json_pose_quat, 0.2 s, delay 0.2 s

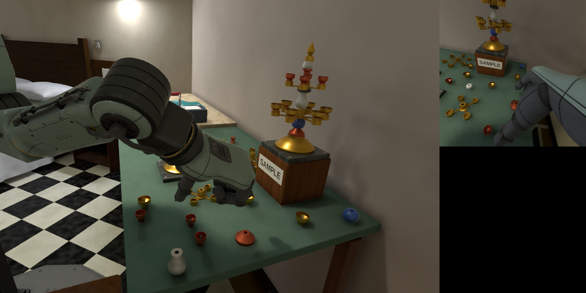R 532 -89 108, -4 42 -91, 100 10 0, 80, tips 20 -13 148, 20 120 150, 8 52 90, -14 48 83. Base. Camera 493 -496 366, 9 93 -37, 100 -8 5
{"arm": {"position": [0.532, -0.089, 0.108], "rotation": [0.161, -0.656, -0.723, -0.145], "gripper": 0.080, "thumb": [0.020, -0.013, 0.148], "index": [0.020, 0.120, 0.150], "middle": [0.008, 0.052, 0.090], "ring": [-0.014, 0.048, 0.083]}, "base": [0.000, 0.000, 0.000]}

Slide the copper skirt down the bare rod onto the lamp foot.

{"arm": {"position": [0.554, -0.095, 0.082], "gripper": 0.065, "thumb": [0.020, -0.001, 0.149], "index": [0.019, 0.110, 0.150], "ring": [-0.014, 0.048, 0.080]}}
